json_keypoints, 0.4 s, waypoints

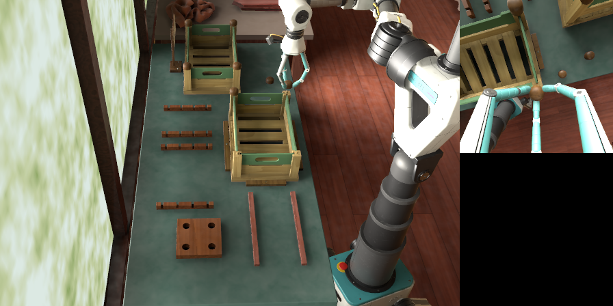R 172 -506 166, 0 0 -100, -90 -44 0, 28, tips 0 -20 199, 19 10 199, -18 10 199. Base. Camera 949 829 1328, -27 -65 -71, -93 36 2
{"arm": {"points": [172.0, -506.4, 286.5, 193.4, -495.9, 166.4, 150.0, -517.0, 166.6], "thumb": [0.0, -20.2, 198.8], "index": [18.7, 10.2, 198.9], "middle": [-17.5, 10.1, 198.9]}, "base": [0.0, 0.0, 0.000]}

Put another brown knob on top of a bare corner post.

{"arm": {"points": [172.7, -508.9, 285.4, 187.6, -501.6, 165.3, 157.2, -516.3, 165.4], "thumb": [0.0, -13.8, 196.5], "index": [9.3, 5.2, 195.4], "middle": [-9.2, 5.3, 196.7]}, "base": [0.0, 0.2, 0.000]}
